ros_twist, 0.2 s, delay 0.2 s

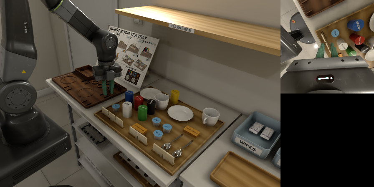R 384 -108 995, 0 1 -100, 93 -38 0, 19. Base. Camera -119 -700 1459, 66 54 -52, 65 -76 4

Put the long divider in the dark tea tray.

twist: {linear: {x: -0.031, y: -0.067, z: -0.092}, angular: {x: 0.00, y: -0.03, z: 0.56}}
gripper: {position: 0.019}
cmd_vel: {linear: {x: 0.000, y: 0.000}, angular: {z: 0.00}}
